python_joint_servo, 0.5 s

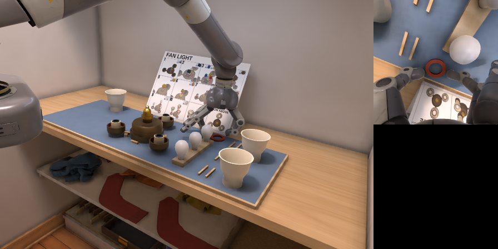R joints 3 61 7 69 -24 59 -145, 743 13 36, 0 0 -100, -71 71 0, 49, tips 0 -37 159, 30 125 157, 0 35 161, -30 125 157. Torso joints 791. Base. Camera 77 -646 440, 57 73 -38, 80 -60 6
arm.servo_j([0.051, 1.059, 0.123, 1.208, -0.420, 1.036, -2.536])
arm.gripper.move(0.049)
arm.move_thumb(0.000, -0.037, 0.159)
arm.move_index(0.030, 0.125, 0.157)
arm.move_middle(0.000, 0.035, 0.161)
arm.move_ring(-0.030, 0.125, 0.157)
torso.move(0.791)
base.move(0.000, 0.000, 0.000)

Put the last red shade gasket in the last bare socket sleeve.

arm.servo_j([0.047, 1.099, 0.123, 1.182, -0.420, 1.019, -2.526])
arm.move_ring(-0.030, 0.125, 0.158)
